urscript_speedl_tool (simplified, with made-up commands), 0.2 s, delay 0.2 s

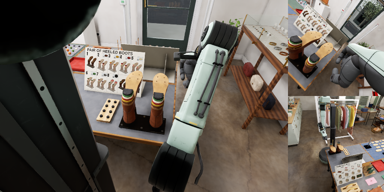R 168 375 523, -1 100 0, -2 0 100, 9, tips 23 36 128, 24 76 130, 8 52 90, -13 48 80. Base. Camera 714, 0 65 76, 100 -1 0

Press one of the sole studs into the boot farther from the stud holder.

speedl(in_tool([0.000, 0.000, 0.000, 0.00, 0.00, 0.00]), a=5)
rq_move(234)
set_thumb([0.000, 0.000, 0.000])
set_index([0.000, 0.000, 0.000])
set_middle([0.000, 0.000, 0.000])
set_ring([0.000, 0.000, 0.000])
set_base([-0.208, 0.000, 0.02])
